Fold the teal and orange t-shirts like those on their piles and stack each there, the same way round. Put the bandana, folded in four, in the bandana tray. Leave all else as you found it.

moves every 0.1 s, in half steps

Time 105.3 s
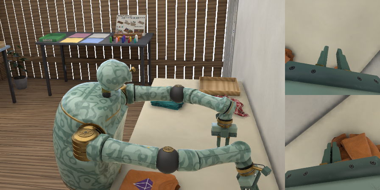C523 R612713480539590478447503415002e522656471 L591700550499599488599500485024e544653611

R485428506495486487500 L492474555488500503500
R483424507495484487500 L490474556486500503500
R482422509493486488500 L489474554486500503500
R481422512493486488500 L488476552486500503500
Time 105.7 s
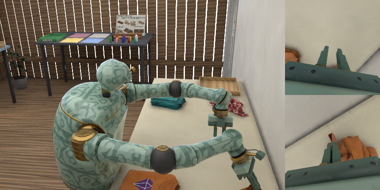C523 R609697481550584479456503410002e517648460 L590695562497598478599500485024e543653627

R481424512495486487500 L488478546488500503500
R479426513495488487500 L487480542488500503500
R476428516495490487500 L486480540488500503500
R475428523494488485500e483476479 L485482538488500503500
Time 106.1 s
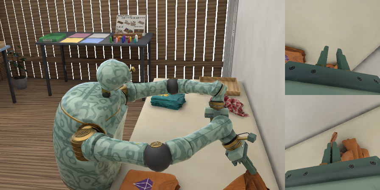C523 R605681484560578481465504406002e513640453 L587691571496595469599499485024e540654639

R474428526494488485500 L484482536488500503500
R474430526495490487500 L484482535488500503500
R473430530495490487500 L484484535488500503500
R472430533492490486500 L486484534489500504500
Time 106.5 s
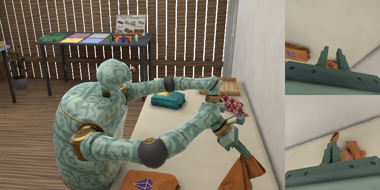C523 R599665490570570483473503404002e509634450 L584687579495592461599499485024e535655649

R472430533492488486500 L485484532490500502500
R472432533494488485500 L483486528490500502500
R473432535494490485500 L483486528488500503504
R475432534495492487500 L484486526488500503500
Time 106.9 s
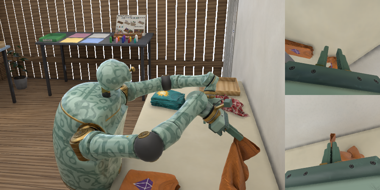C523 R593651497578560486481501402002e506627449 L580684586493588453599500485028e531656657

R475432536495494487500 L484488526488500503507
R475432536497496486500 L484488526486502503500
R475432536499498486500 L483488526486502503507
R477434539499500486500 L484488524486500503500
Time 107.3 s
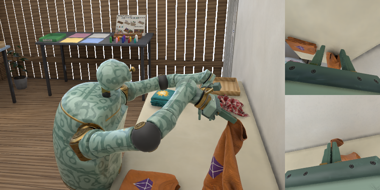C523 R588636505585552487485500401002e504620452 L577682591491583445599500485042e526657663

R477434539497500486500 L483488522486500501507
R478434541497500486500 L483490522486500501500
R478434543497500486500 L484490519486500503508
R478436543497500486500e483448537 L483492517486500503500
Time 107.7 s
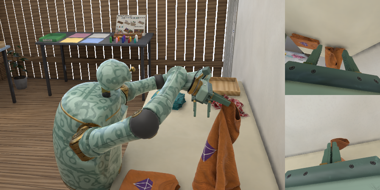C523 R584622514589542485484500401002e503612458 L574680596490576436599500485057e520659669

R480438542499500486500e479446539 L485490517488500503503
R482450535500498489500 L486492514490500502500
R488466524500498494500 L490496508492500501500
R496484510 L495498504
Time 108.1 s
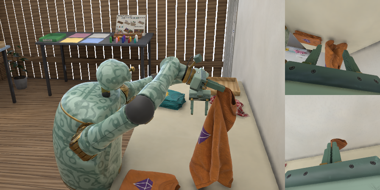C523 R580611521592535486485500401002e500604464 L571678599490571430599500485060e516659672

R497494503499500498500
hold
hold
hold
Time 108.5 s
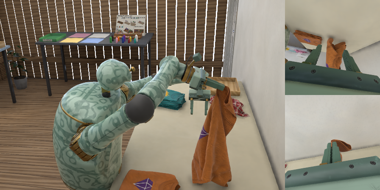C523 R580611522593535485485500401002e499603465 L571678599490571430599500485060e516659672

hold
hold
hold
hold
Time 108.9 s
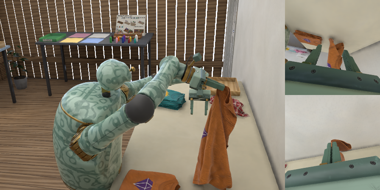C523 R580611522593535485485500401002e499603465 L571678599489571430599500485060e516659672

hold
hold
hold
hold
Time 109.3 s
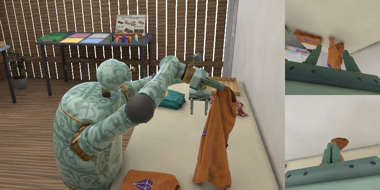C523 R580611522593535485485500401002e499603465 L571678599489571430599500485060e516659672

hold
hold
hold
hold
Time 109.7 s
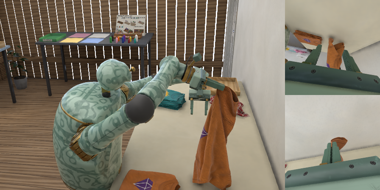C523 R580611522593535485485500401002e499603465 L571678599489571430599500485060e516659672

hold
hold
hold
hold
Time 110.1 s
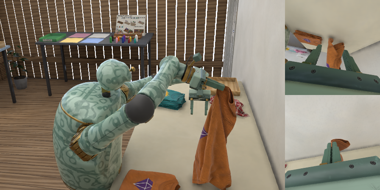C523 R580611522593535485485500401002e499603465 L571678599489571430599500485060e516659672

hold
hold
hold
hold
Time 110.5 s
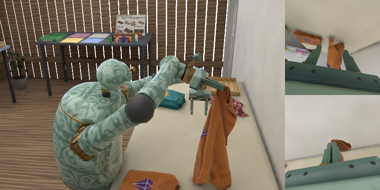C523 R580611522593535485485500401002e499603465 L571678599489571430599500485060e516659672

hold
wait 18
R498494501 L498496501
R496482501e497488503 L497484499e499492498
R494468500e493476503 L496470500e498484494
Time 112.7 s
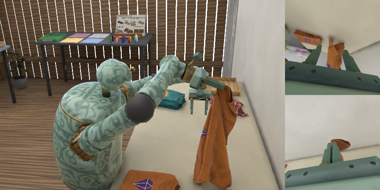C523 R580609522593535485484500401002e499602465 L571677599489571430599500485060e516659672

R492456501499500498500e491468504 L496458500e496476491
R494448500e491464506 L496448500499500498500e498468490
R498448501e491462506 L498448501e498464490
R498454501e491462506 L500456500e498464490
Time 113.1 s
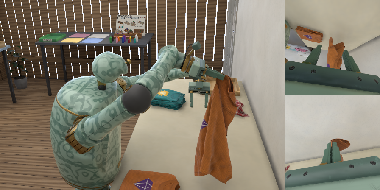C523 R579599522593534485484500401002e497594467 L570666599490571430599499485060e516652670

R498458501e491464504 L500460500e498464490
R498460501e493466503 L498460501e498464490
R500458500e493464503 L500458500e496462491
R500458500e493462503 L500458500e496460491
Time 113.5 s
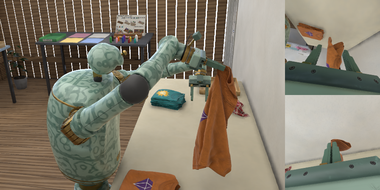C523 R579590522593534485484500401002e495586468 L571657599490570430599499485060e515644668

R497458499e493462503 L498456501e496458491
R498456501e493462503 L500456500e496458491
R500454500e493462505 L499456498e498458490
R500456500e493462505 L499458498e498460490
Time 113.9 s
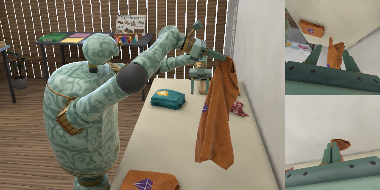C523 R579580522593534485484500401002e494578469 L571648599490570430599499485060e514635666

R502460499e495464504 L500458500e498462490
R502466499e496466501 L500464500e498464490
R502476499e498472501 L500478500501500502500e496470491
Re502488499 L500490500e500486494
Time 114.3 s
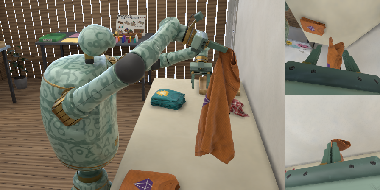C523 R580573522593534485484500401002e493571470 L571641599489571430599500485060e514627664

hold
R500500500501500502500
hold
hold
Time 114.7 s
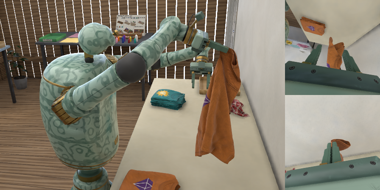C523 R580574522593535485484500401002e493571470 L571641599489571430599500485060e514627663

hold
hold
hold
hold
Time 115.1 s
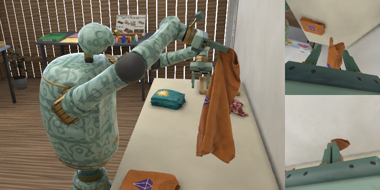C523 R580573522593535485484500401002e493570470 L571641599489571430599500485060e514627663

B500505500
B500513500
L500500504 B500520500
B500527500
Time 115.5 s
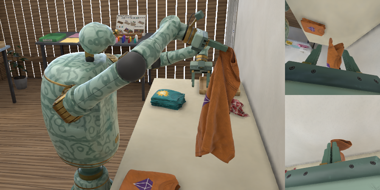C523 R581573526593535485484500401002e494570475 L572641604489571430599500485060e515627668

R499498503 B500534500
B499539500
B499544500
B500549500
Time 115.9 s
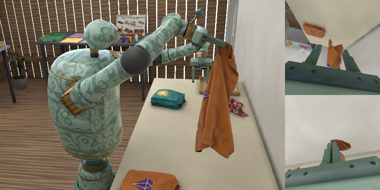C523 R583573543593535485484500401002e496570491 L574641620489571430599500485060e517627685

B500551500
B499553500
B499553500
B500551500
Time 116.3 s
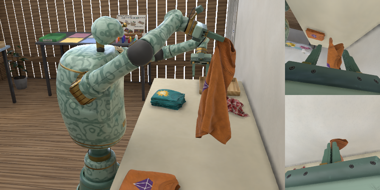C523 R587573566593535485484500401002e500570513 L578641643489571430599500485060e520627707

B500550500
B500546500
B499542500
B499537501
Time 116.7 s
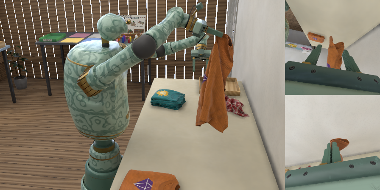C523 R590573586593535485484500401002e503570533 L581641663489571430599500485060e524627727

B500531500
B500523500
B500515500
B500507500
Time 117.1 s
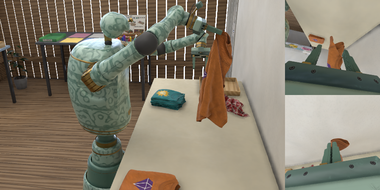C523 R592573597593535485484500401002e505570544 L583641674489570430599500485060e525627737

hold
hold
hold
hold
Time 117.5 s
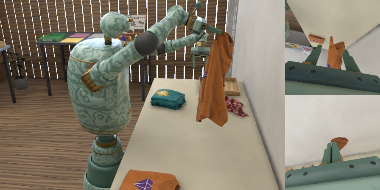C523 R591573596593535485484500401002e505570544 L582641673489571430599500485060e525627738

hold
hold
hold
hold
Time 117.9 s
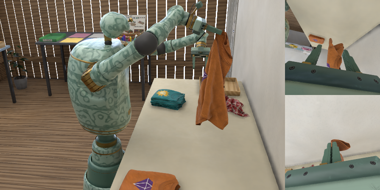C523 R591573596593535485484500401002e505570544 L582641673489571430599500485060e525627738

hold
hold
hold
hold
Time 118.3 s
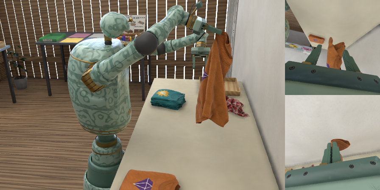C523 R591573596593535485484500401002e505570544 L582641673489571430599500485060e525627738

hold
hold
hold
hold
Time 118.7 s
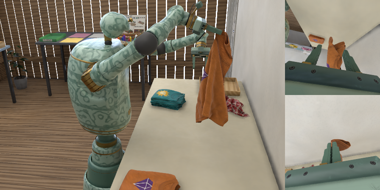C523 R591573596593535485484500401002e505570544 L582641673489571430599500485060e525627738

hold
hold
hold
hold
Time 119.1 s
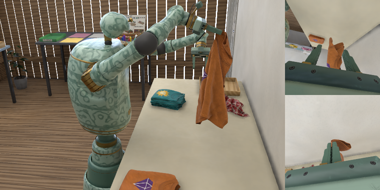C523 R591573596593535485484500401002e505570544 L582641673489571430599500485060e525627738

hold
hold
hold
hold
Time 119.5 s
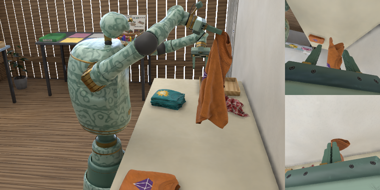C523 R591573596593535485484500401002e505570544 L582641673489571430599500485060e525627738

hold
hold
hold
hold
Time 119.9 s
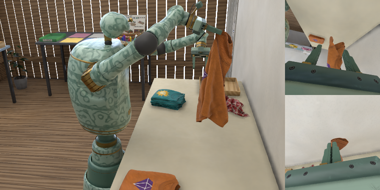C523 R591573596593535485484500401002e505570544 L582641673489571430599500485060e525627738

hold
hold
hold
hold
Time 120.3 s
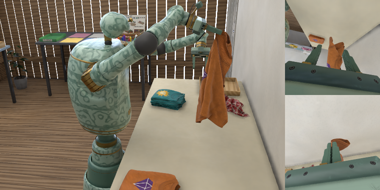C523 R591573596593535485484500401002e505570544 L582641673489571430599500485060e525627738

hold
hold
hold
hold
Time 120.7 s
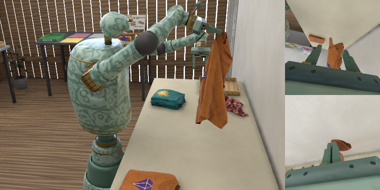C523 R591573596593535485484500401002e505570544 L582641673489571430599500485060e525627738

hold
hold
hold
hold
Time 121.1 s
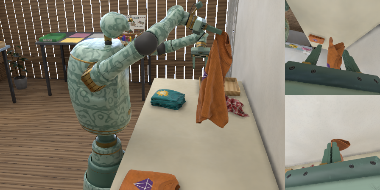C523 R591573596593535485484500401002e505570544 L582641673489571430599500485060e525627738

hold
hold
hold
hold
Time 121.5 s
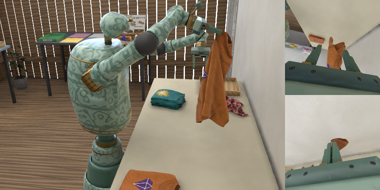C523 R591573596593535485484500401002e505570544 L582641673489571430599500485060e525627738

hold
hold
hold
hold
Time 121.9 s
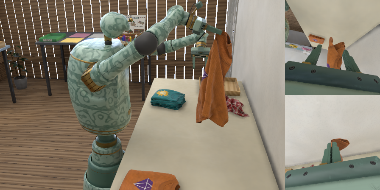C523 R591573596593535485484500401002e505570544 L582641673489571430599500485060e525627738

hold
hold
hold
hold
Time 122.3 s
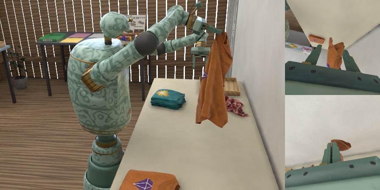C523 R591573596593535485484500401002e505570544 L582641673489571430599500485060e525627738

hold
hold
hold
hold
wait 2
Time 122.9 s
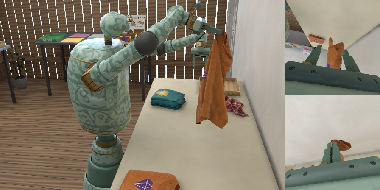C523 R591573596593535485484500401002e505570544 L582641673489571430599500485060e525627738

hold
hold
hold
hold
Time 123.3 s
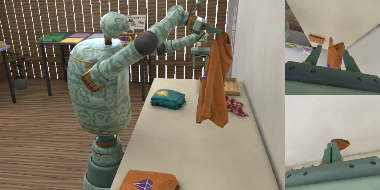C523 R591573596593535485484500401002e505570544 L582641673489571430599500485060e525627738

hold
hold
hold
hold
hold
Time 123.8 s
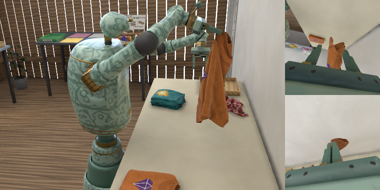C523 R591573596593535485484500401002e505570544 L582641673489571430599500485060e525627738

R494496500500494500500 L496504500496500500500
R487494501500488500500e487496479 L491510499490500502500
R481492501500482500500e480492471 L488514498486500503500
R477488503500478500500 L485518495482500503500
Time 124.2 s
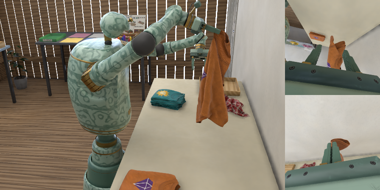C523 R589572597594535494494500400002e502570540 L581643673488565425599500485060e523630739

R475488503500476500500 L484520493480500504500
R476490505500476500500 L486520493480500504500
R476490505500474500500 L487522490481500501500
R477490503500474500500 L485522489481500501500
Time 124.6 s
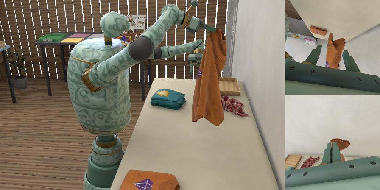C523 R584570597593535511512499401002e500573532 L578648671488553416599500485060e519636742

R477488501500476500500 L484522487480500504500
R477490503500476500500 L486522486480500504500
R478490504500476500500 L488522486480500504500
R478490504500476500500 L489522483480500504500
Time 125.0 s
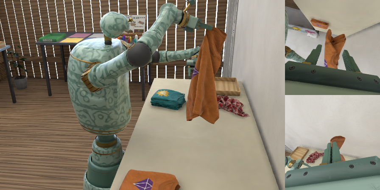C523 R579568598590534527529499404002e498577526 L575653668486539409599500485060e516643742

R477492503501476502500 L488524481480500504500
R477492503501474502500e497526477 L488522481480500504500
R477490503502474499500e498526479 L490522480482500503500e488546481
R477490503502476499500e497522482 L492524480482500503497e489554472
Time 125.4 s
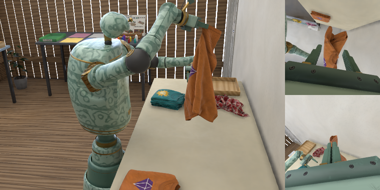C523 R574566599583535543546500411002e497581521 L573658664485525404599500485060e513651740

R477492503500476500500 L491526478482500503500e488554470
R478492504500476500500 L490524476482500503500e487552468
R478492504500476500500 L489524472484500502500e487552462
R477492503500476500500 L490524470484500502500e486550460
